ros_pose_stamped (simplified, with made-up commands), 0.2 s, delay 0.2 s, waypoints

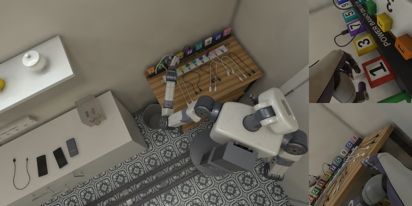R 346 -30 842, -3 100 2, 100 3 1, 96, tips 15 -12 123, 21 106 124, 4 106 125, -13 107 122, -28 104 102. L 435 614 932, 48 81 -34, -86 50 -1, 11, tips 17 -28 107, 17 -65 108, 6 -44 66, -10 -43 57, -21 -41 52. Base. Camera -270 212 2256, 23 25 -94, 42 -90 -13
right_pose: {position: {x: 0.3461, y: -0.0302, z: 0.8417}, orientation: {x: -0.482, y: -0.507, z: -0.500, w: 0.510}}
right_gripper: {position: 0.0960}
right_thumb: {thumb_x: 0.0150, thumb_y: -0.0120, thumb_z: 0.1231}
right_index: {index_x: 0.0211, index_y: 0.1057, index_z: 0.1242}
right_middle: {middle_x: 0.0040, middle_y: 0.1063, middle_z: 0.1253}
right_ring: {ring_x: -0.0125, ring_y: 0.1067, ring_z: 0.1216}
right_little: {little_x: -0.0281, little_y: 0.1044, little_z: 0.1022}
left_pose: {position: {x: 0.4353, y: 0.6145, z: 0.9319}, orientation: {x: -0.410, y: 0.707, z: 0.284, w: 0.501}}
left_gripper: {position: 0.0112}
left_thumb: {thumb_x: 0.0167, thumb_y: -0.0282, thumb_z: 0.1066}
left_index: {index_x: 0.0174, index_y: -0.0648, index_z: 0.1083}
left_middle: {middle_x: 0.0063, middle_y: -0.0439, middle_z: 0.0657}
left_ring: {ring_x: -0.0097, ring_y: -0.0425, ring_z: 0.0574}
left_little: {little_x: -0.0213, little_y: -0.0410, little_z: 0.0520}
base: {forward: 0.0000, left: 0.0000, turn_left: 0.000}

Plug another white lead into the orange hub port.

right_pose: {position: {x: 0.3456, y: -0.0295, z: 0.8424}, orientation: {x: -0.479, y: -0.512, z: -0.499, w: 0.509}}
right_ring: {ring_x: -0.0126, ring_y: 0.1067, ring_z: 0.1216}
left_pose: {position: {x: 0.4008, y: 0.5655, z: 0.9513}, orientation: {x: -0.427, y: 0.786, z: 0.226, w: 0.386}}
left_gripper: {position: 0.0124}
left_thumb: {thumb_x: 0.0173, thumb_y: -0.0276, thumb_z: 0.1063}
left_index: {index_x: 0.0170, index_y: -0.0672, index_z: 0.1077}
left_middle: {middle_x: 0.0063, middle_y: -0.0435, middle_z: 0.0735}
left_ring: {ring_x: -0.0102, ring_y: -0.0418, ring_z: 0.0641}
left_little: {little_x: -0.0209, little_y: -0.0397, little_z: 0.0570}
base: {forward: 0.0005, left: -0.0002, turn_left: -0.001}
